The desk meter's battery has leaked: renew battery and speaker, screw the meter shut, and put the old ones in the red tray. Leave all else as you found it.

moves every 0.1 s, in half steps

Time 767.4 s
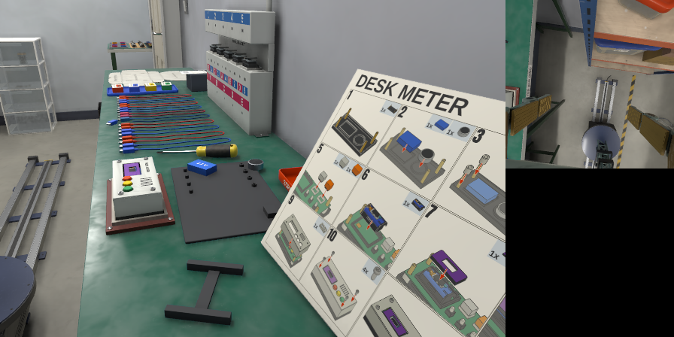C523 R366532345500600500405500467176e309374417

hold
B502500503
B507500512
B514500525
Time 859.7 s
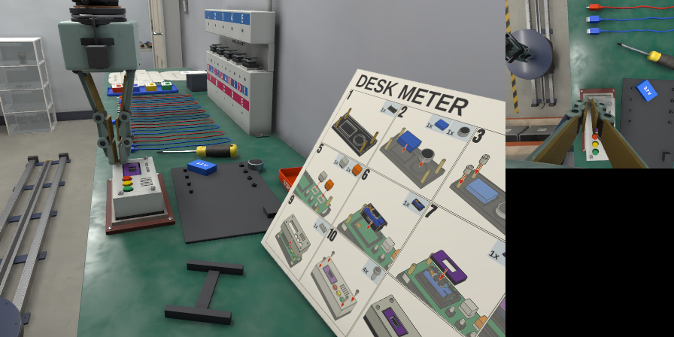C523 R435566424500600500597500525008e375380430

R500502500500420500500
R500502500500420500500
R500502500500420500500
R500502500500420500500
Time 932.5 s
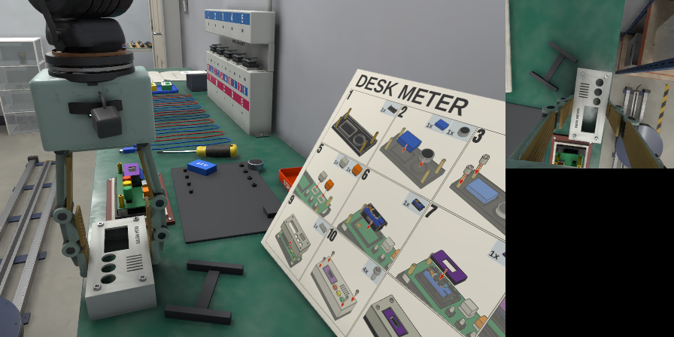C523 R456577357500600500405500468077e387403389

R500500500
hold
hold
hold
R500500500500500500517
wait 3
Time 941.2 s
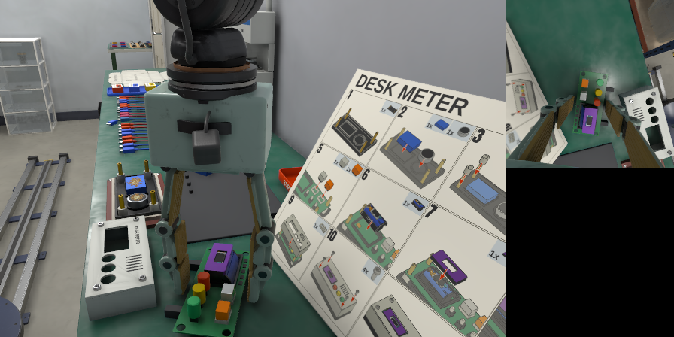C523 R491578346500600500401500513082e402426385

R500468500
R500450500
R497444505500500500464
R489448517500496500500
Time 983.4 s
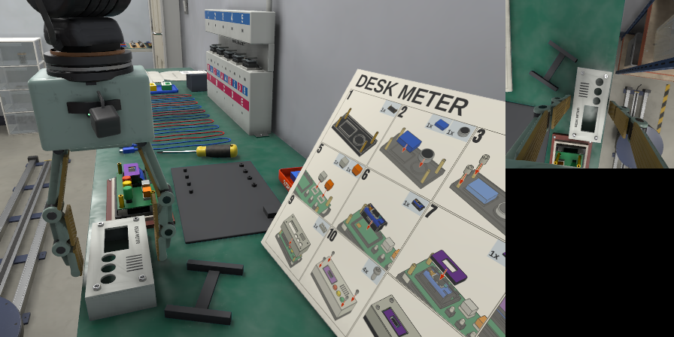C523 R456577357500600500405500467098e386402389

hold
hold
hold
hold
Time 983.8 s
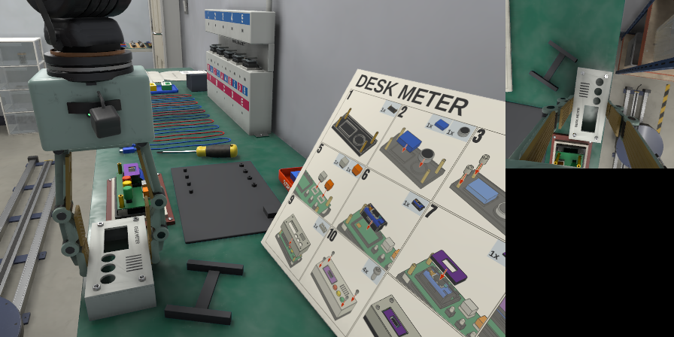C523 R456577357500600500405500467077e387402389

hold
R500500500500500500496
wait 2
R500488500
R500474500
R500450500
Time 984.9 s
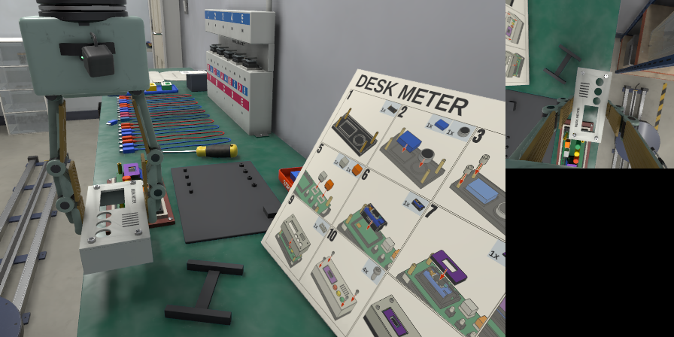C523 R455562362501600500405501468077e380393394

R484478584
R482488596
R481494598
R481498598
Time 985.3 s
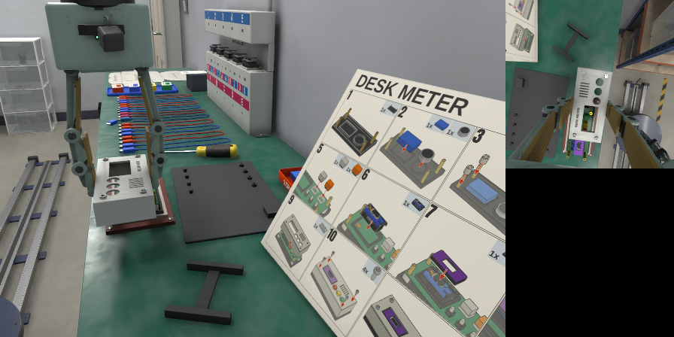C523 R451559384501600499405500467077e377386407

R481500598
R482502596
R483504590
R489508571
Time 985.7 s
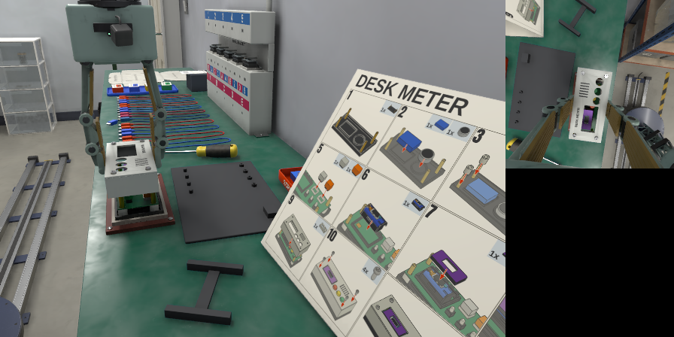C523 R448560404501600499405500468077e376382419

R491516549
R496528525
R499534506
R501532498
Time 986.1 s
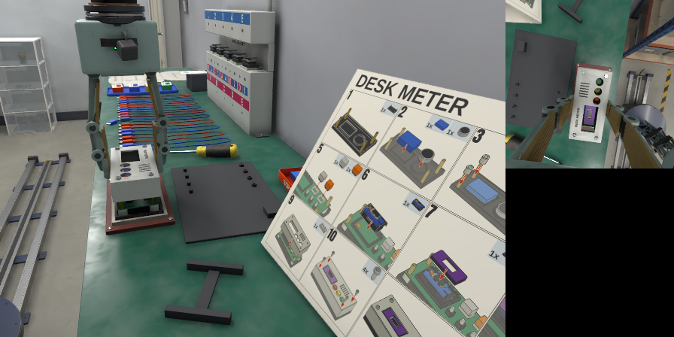C523 R447566409500600500405500467077e379385422

R498526499
R500514500
hold
hold
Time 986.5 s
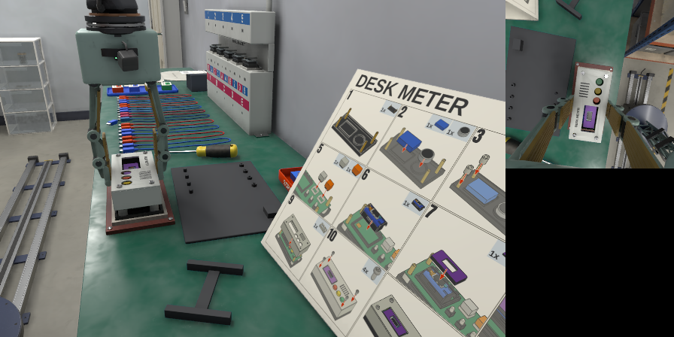C523 R447569409500600500405500467077e382387421

hold
R498504499
R498506499
R500506500
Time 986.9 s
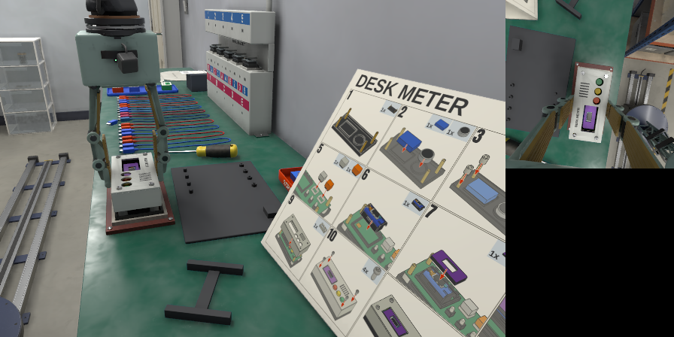C523 R447570408500600500405500467077e382387421

R500504500
hold
hold
hold
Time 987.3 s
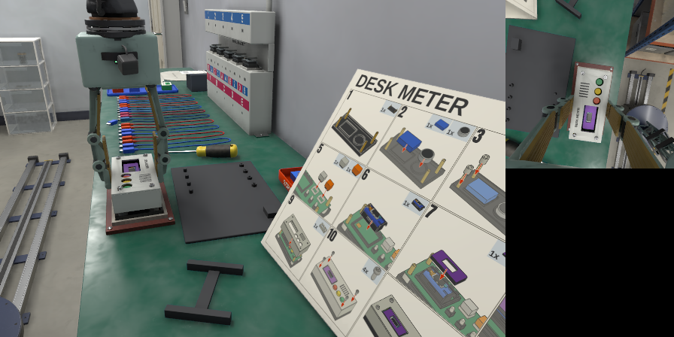C523 R447570408500600500405500467077e382387421

hold
R500496500
R500492500
hold
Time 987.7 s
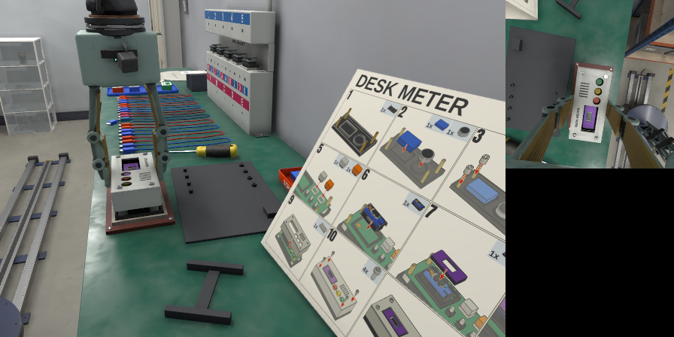C523 R447569408500600500405500467077e382387421

hold
hold
hold
R500502500
R500504500
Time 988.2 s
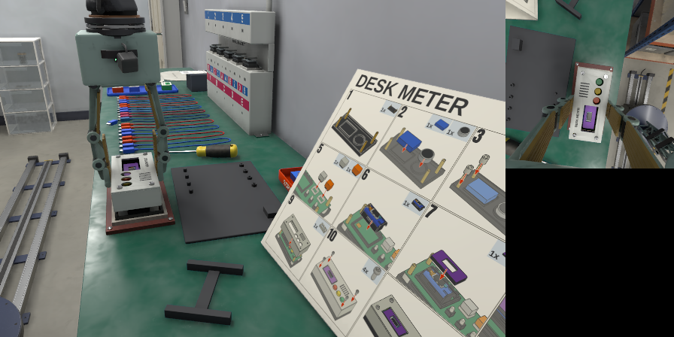C523 R447570408500600500405500467077e382387421

R500506500
hold
hold
hold
R500502500
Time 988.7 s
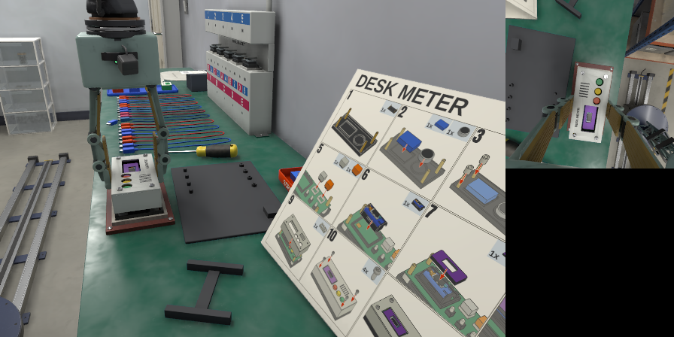C523 R447570408500600500405500467077e382387421

R500504500
R500506500
R500506500
R500506500
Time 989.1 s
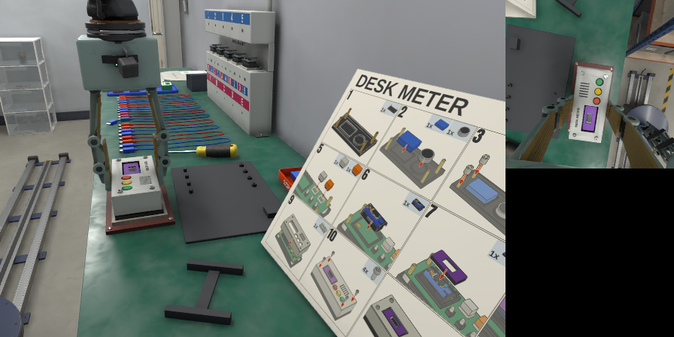C523 R447572409500600500405500467077e383388421

R500506500
hold
hold
R500502500500500500517
hold
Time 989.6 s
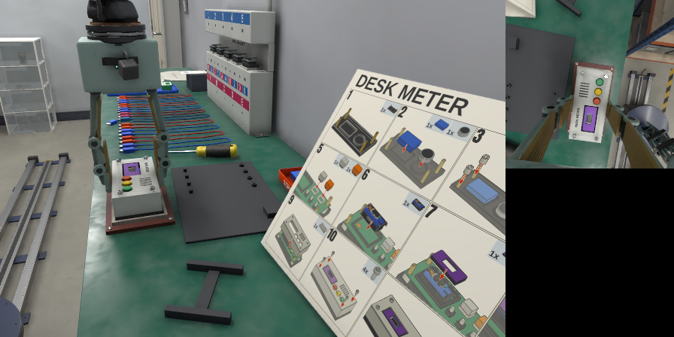C523 R447572408500600500405500467077e383388421

hold
hold
R500498500
R500490500
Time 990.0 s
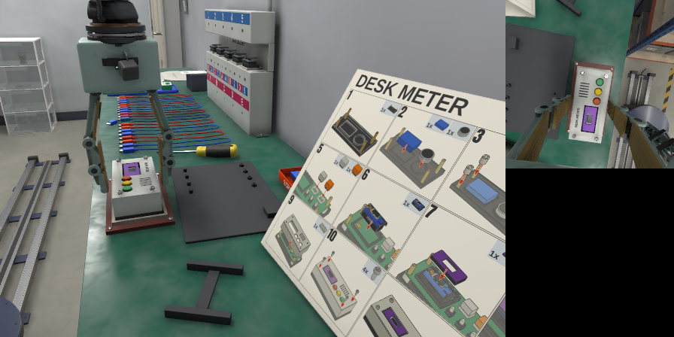C523 R447572409500600500405500467094e383389421

R500476500
R500462500
R500456496500498500460
R501466476500494500460
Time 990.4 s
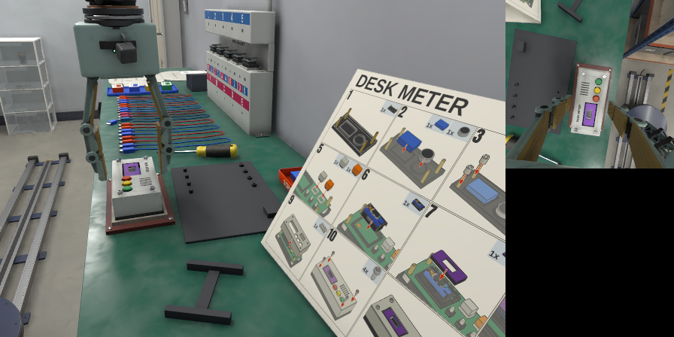C523 R447565408500600500406500467093e379384421

R504482453500490500460
R506494427502486501460
R508498414499484502460
R506506422499486502463
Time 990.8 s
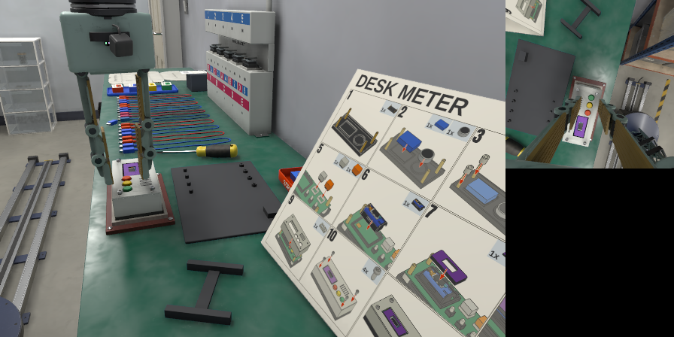C523 R448562394500600501409500458038e378385413

R504512444498488499500
R502514470
R502512492
R502510501
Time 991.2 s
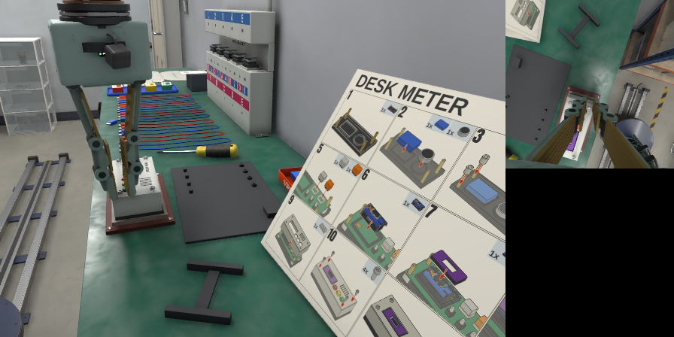C523 R448565386500600501412500453016e379387408

R500508500
hold
R499502502
hold
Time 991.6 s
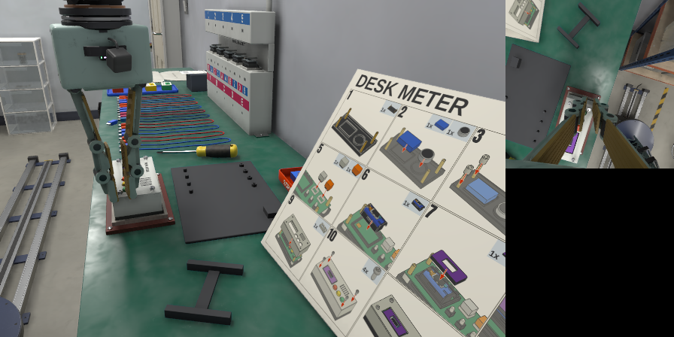C523 R448566386500600500412500453016e380388408

R500500500500498500492
hold
hold
hold
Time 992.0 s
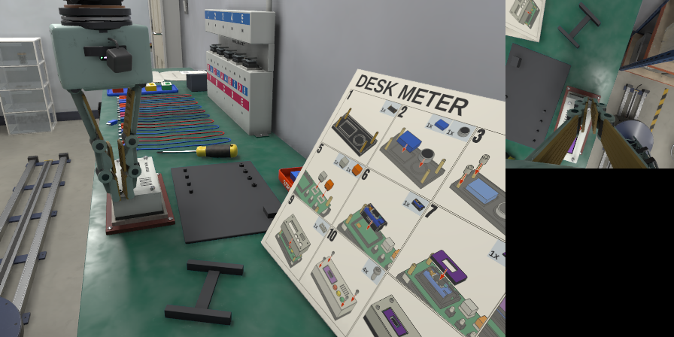C523 R448566386500600500412500452008e379388408

hold
R499500502500500500497
hold
hold
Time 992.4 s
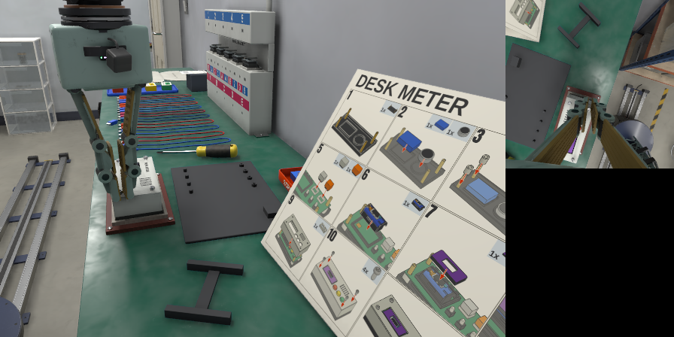C523 R448566386500600500412500452007e379388408

R496500498500536500500
R492502498500570500500
R491502500500582500500
R491502500502582501500
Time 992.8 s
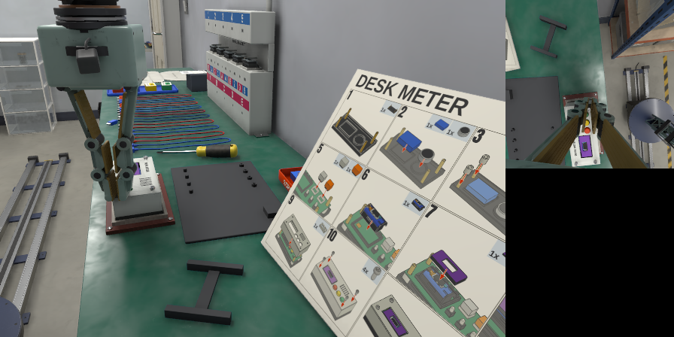C523 R447566386500600500400500500007e379387408

R490502502502580501500
R492502503500580500500
R493502505499580502500
R493502505501580503500
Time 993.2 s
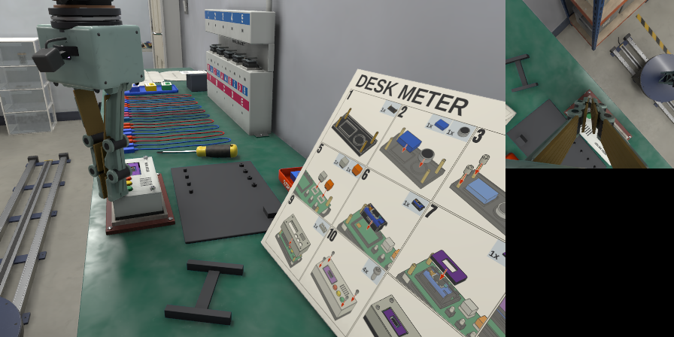C523 R445566386500600500418501558007e378386408

R495502506502578501500
R494502508502578501500
R495502509502578501500
R497502505502556501500
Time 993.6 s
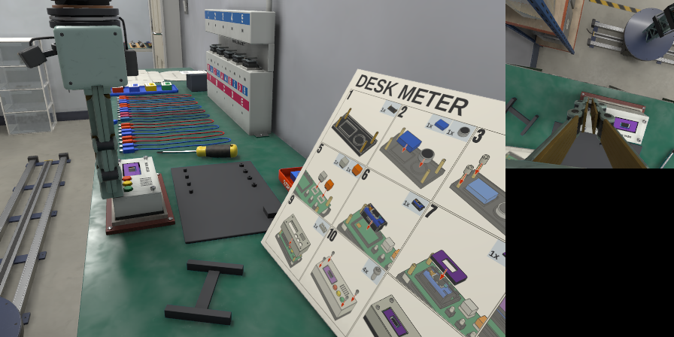C523 R444566388501600500464500593007e377386409

R499502502502524501500
hold
R500502500
R500502500500498500507
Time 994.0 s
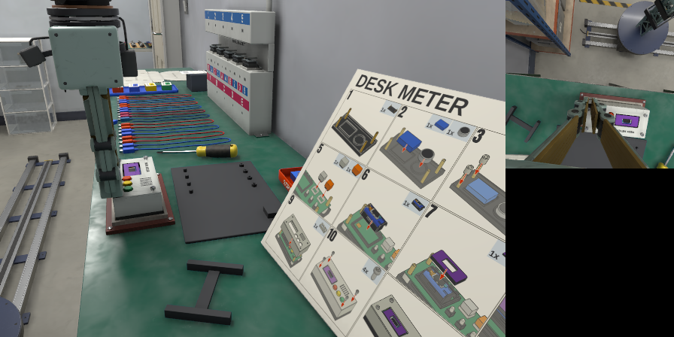C523 R444566388500600500469500595007e377386409

hold
hold
hold
hold
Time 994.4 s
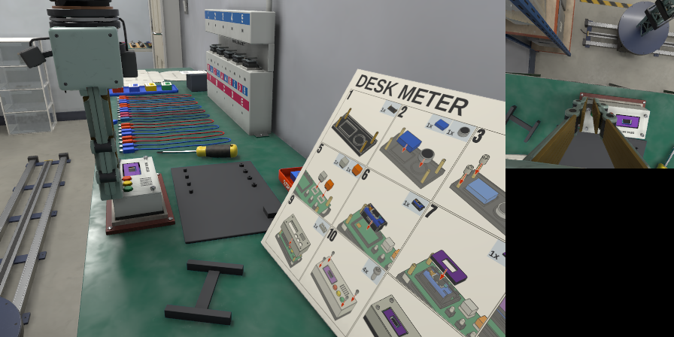C523 R444566388500600500469500595014e378386409

R501500498500480500500
R503500495500446500500
R504498493500426500500
R505498494500422500500
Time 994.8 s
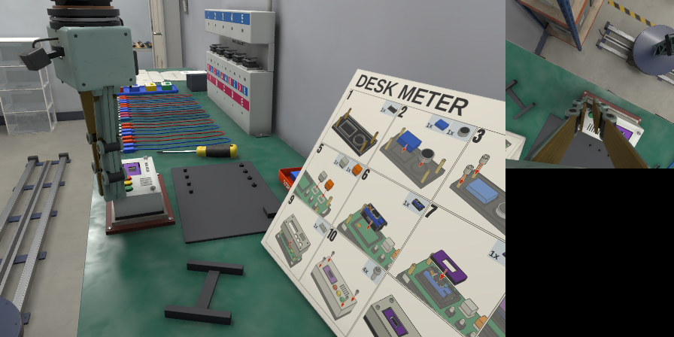C523 R444566387500600500433500574014e378386408

R507500495500422500500
R507502495500422500500
R509500496500422500500
R509498496498420499500
